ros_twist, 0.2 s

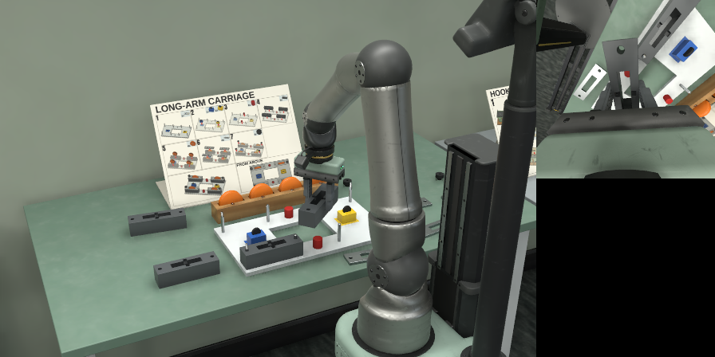R 18 -372 146, 0 0 -100, 65 -76 0, 42. Base. Camera 704 950 959, -35 -82 -45, -92 40 -3

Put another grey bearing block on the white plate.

twist: {linear: {x: -0.131, y: -0.013, z: -0.022}, angular: {x: 0.00, y: 0.03, z: -0.73}}
gripper: {position: 0.032}
cmd_vel: {linear: {x: 0.000, y: 0.000}, angular: {z: 0.00}}
